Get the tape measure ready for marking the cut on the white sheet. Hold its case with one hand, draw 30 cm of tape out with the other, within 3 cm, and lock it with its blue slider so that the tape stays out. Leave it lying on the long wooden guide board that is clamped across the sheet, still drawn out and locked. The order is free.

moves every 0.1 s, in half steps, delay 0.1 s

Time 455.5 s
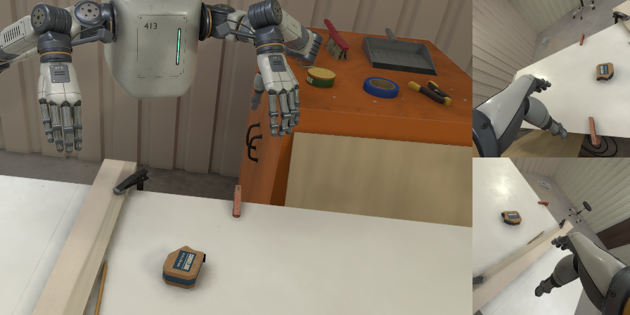C533 R437637466501600500538500408096t515488623i521606624m504606625r487607622l472604602e375624514 L537626484500600500461500592096t515512623i521394624m504394625r487393622l472396602e563608557

hold
Lm500502500
Li498500500m500519499r500511501l500502501
Li496500500m500544485r500542494l502524507
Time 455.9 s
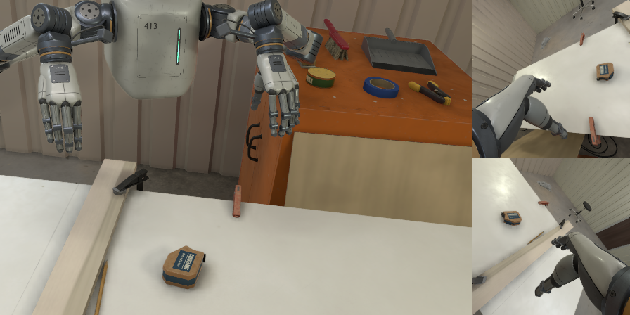C533 R437637466501600500538500408096t515488623i521606624m504606625r487607622l472604602e375624514 L537626484500600500461500592096t515512623i520394624m504408625r487402622l472398604e563608557

Li495500500m501554462r502563467l506554496
Lm502539457r503549448l507560468
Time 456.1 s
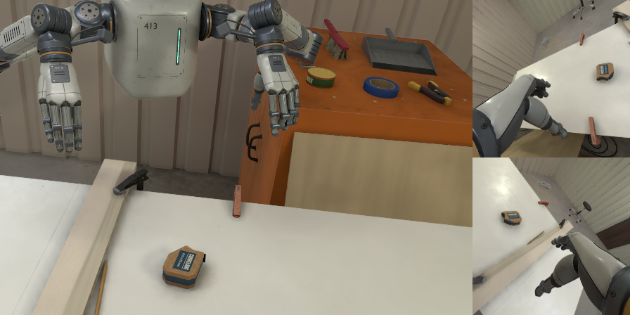C533 R437637466501600500538500408096t515488623i521606624m504606625r487607622l472604602e375624514 L537626484500600500461500592079t515512623i517394624m505441607r488440612l475426609e563608557

Li498500500m502516471r502521458l505536455
Ll501509466
